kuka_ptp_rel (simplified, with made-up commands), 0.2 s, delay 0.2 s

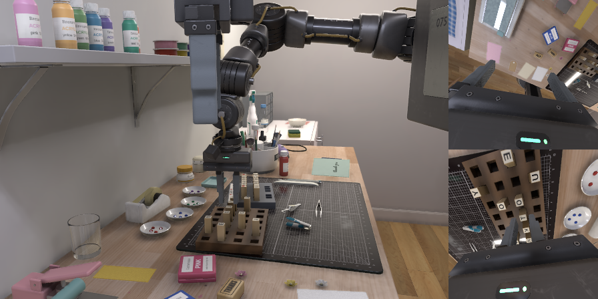R joints 100 16 -127 92 -56 9 -95, 545 -169 799, 0 0 -100, 99 -16 0, 24. L joints 131 28 -128 90 -75 35 144, 559 298 1071, 0 0 -100, 0 -100 0, 110. Torso joints 677. Base. Camera 537 675 1106, 2 -98 -22, -100 -2 -2

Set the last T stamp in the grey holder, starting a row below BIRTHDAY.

R: PTP_REL {A1 -1.34, A2 -0.32, A3 -0.29, A4 -0.97, A5 0.59, A6 -0.75, A7 -0.43}
L: PTP_REL {A1 0.06, A2 0.10, A3 0.04, A4 0.16, A5 0.00, A6 -0.05, A7 0.07}
